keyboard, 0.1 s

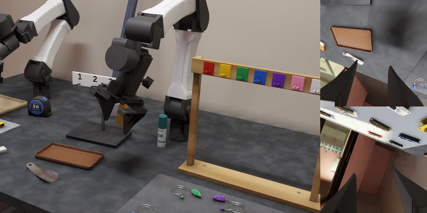R -577 377 1190, -43 40 -81, 84 50 -20, 75. L -90 387 932, -41 91 -9, 79 30 -54, 64. Camera 508, 2 34 94, 100 -5 0

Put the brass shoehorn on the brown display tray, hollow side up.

L> a2 f4 w8 i3 q1 l3 x3
